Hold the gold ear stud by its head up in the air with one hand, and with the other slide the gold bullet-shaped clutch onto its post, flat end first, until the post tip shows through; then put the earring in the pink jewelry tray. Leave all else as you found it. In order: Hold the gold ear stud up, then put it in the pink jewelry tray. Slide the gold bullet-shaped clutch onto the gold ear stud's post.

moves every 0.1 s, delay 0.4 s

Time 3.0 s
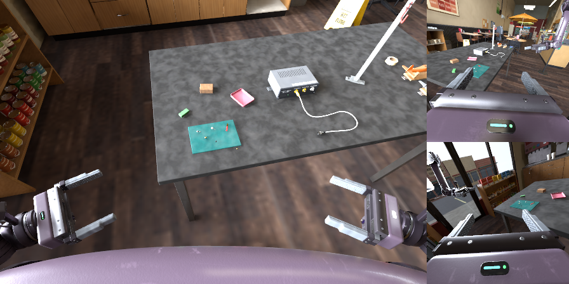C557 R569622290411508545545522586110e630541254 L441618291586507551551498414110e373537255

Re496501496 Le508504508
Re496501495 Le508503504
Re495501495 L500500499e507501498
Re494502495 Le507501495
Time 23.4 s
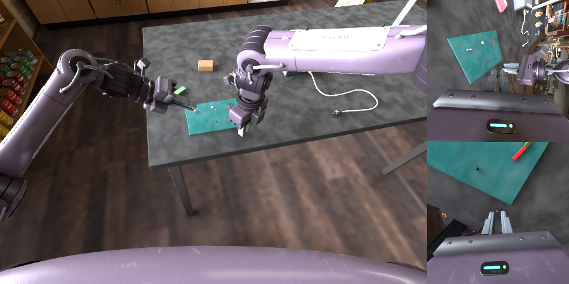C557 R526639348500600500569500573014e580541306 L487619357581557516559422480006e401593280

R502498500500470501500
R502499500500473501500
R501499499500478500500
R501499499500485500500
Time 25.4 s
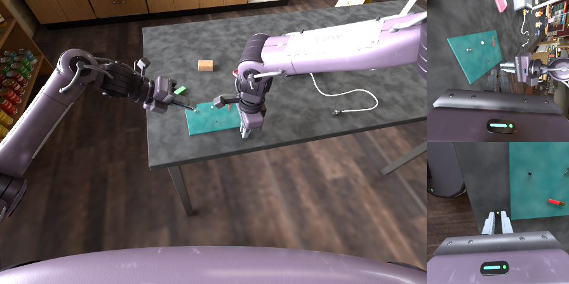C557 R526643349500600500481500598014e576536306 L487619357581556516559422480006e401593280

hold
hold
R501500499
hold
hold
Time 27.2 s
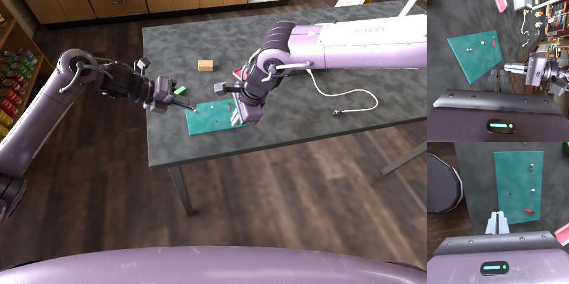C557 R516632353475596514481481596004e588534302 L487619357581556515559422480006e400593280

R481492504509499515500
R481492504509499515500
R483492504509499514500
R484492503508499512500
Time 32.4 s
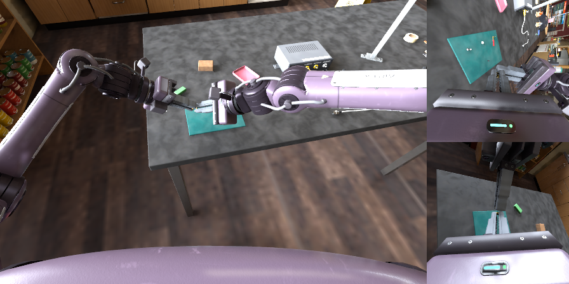C557 R489622358429560538496444583004e599549298 L487619357581557515559422480006e400593280

hold
hold
R499498498
R500499499
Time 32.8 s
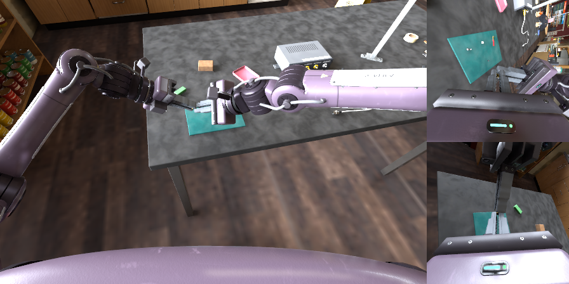C557 R489621357429560538496444582004e599549298 L487619357581557515559422480006e400593280

hold
R501500499
hold
hold
hold
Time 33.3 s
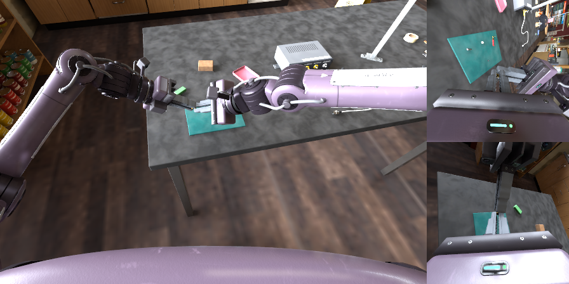C557 R488621357429560538496444582004e599549298 L487619357581556515558421480006e400593280

R501500499
R501500500
R502500500
hold
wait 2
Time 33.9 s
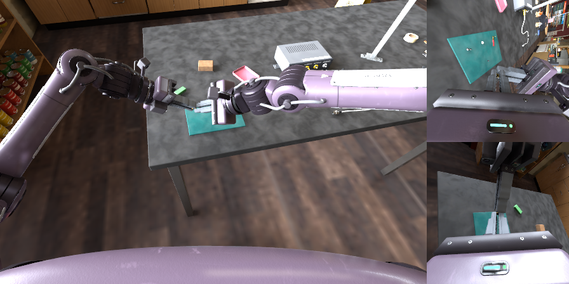C557 R489621357429559537496444582004e599549298 L487619357581556515559422480006e400593280

hold
R501500499501500500510
R501500499501500500506
R501500499500501500500
hold
R500499499500500500500
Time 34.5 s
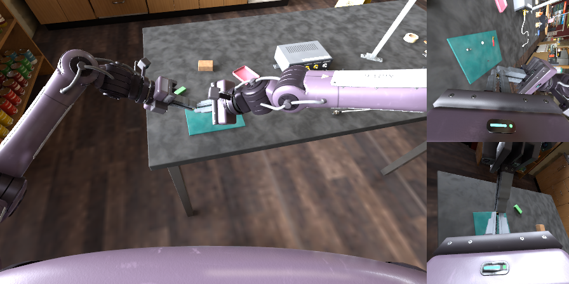C557 R489621357429559537496444582004e599549298 L487619357581556516559422480006e401593280

hold
R501499500500500500514
R509502501499501500500
R517503501498502500500 L502499500
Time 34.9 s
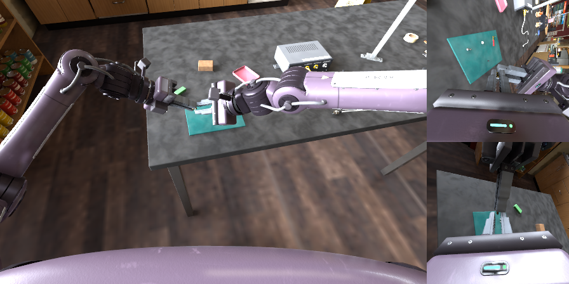C557 R489622358429559538497443582012e600549297 L487619357581557516559422480006e401593280

R525494492493504499500 L508499507504499502500
R530482483489507499500 L515498516508499504500
R533475478488509499500e524481477 L522497525511499506500
R534475477487509498500e522481476 L526497532514498508500
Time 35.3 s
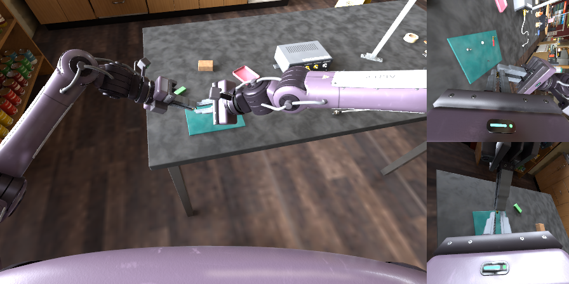C557 R491622358429559538497444583010e600549297 L487619357581556516559421480006e401593280

R531478479488508498500e518485478 L529496535516497509500
R525481482490507498500 L529496536516497509500
R518486486492505498500 L529496537516497509500
R512491491495504499500 L529496537516498510500
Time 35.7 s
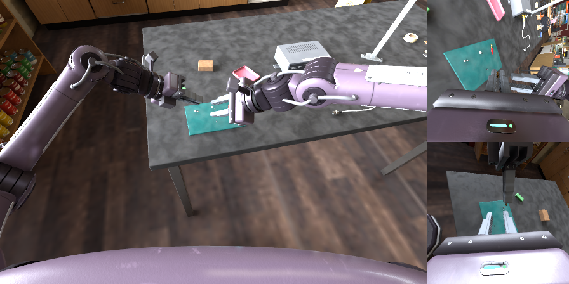C557 R503616352433565536505456589024e609544289 L493618364578559522563427473006e405592285

R506495495 L528496536516498510500
L528495536516497510500
R499499499499500499500 L528495536516497510500
L528495536515497510500
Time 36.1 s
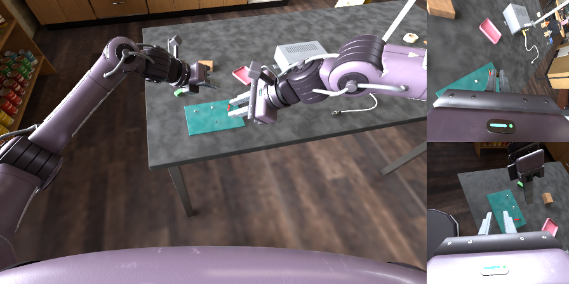C557 R514608345439572532514469594024e616539280 L506617381568561539573445460006e416590294

R499499499500500500500 L528495536515497510500
L527494534515497510500
L524494530514497509500
L520495525512498507500
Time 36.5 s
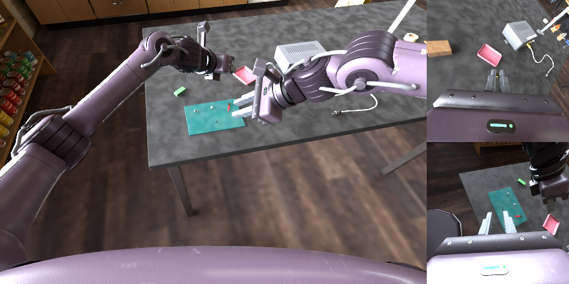C557 R516607344440573532516472595024e617539278 L519616397558560555581467451006e429584302

L513496518508498505500
L508496512506499504500
L503497505
hold
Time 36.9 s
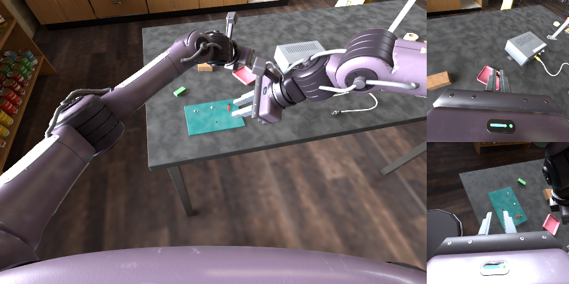C557 R515607344440573532516472595024e617539278 L531614412547555570586490450006e447577306

hold
hold
hold
hold
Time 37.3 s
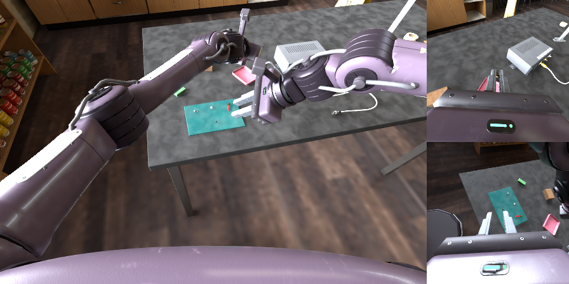C557 R515607344440573532516472595024e617539278 L536613419542551575587500451006e458572307

L498499497
R499500500
hold
hold
hold
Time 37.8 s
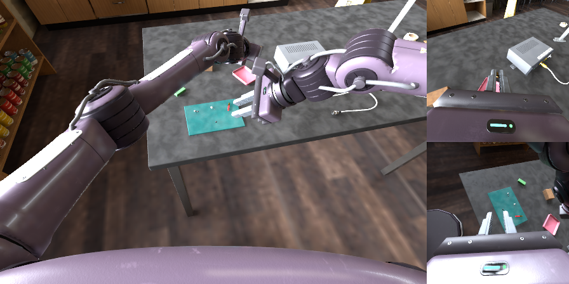C557 R515607344440573532516472595024e617539278 L536613419542551575587500451006e458572306

R499501498 L499500497
R499507498e499508502 L499506497e504509499
R499515499e499517502 L498515498e505517499
R499521500e498521502 L498522499e506519499
R499524500e498522503 L499523499e506519499
